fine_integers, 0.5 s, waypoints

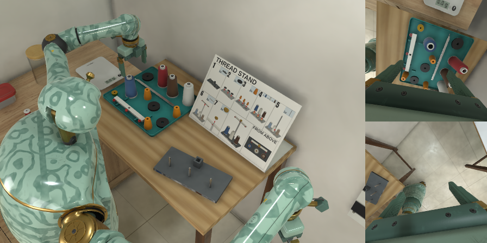R 530 -355 326, 0 0 -100, 0 -100 0, 110. L 350 566 196, 0 0 -100, 86 52 0, 110. Base. Camera 168 -726 1236, 20 65 -73, 96 -29 0
52985,-35453,32583,31411,2,-13,11000,34964,56629,19623,15457,27335,46,11000,0,0,0

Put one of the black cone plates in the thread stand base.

52997,-35520,32556,31416,0,-7,11000,36365,54769,16042,15504,27310,48,11000,6,-32,0
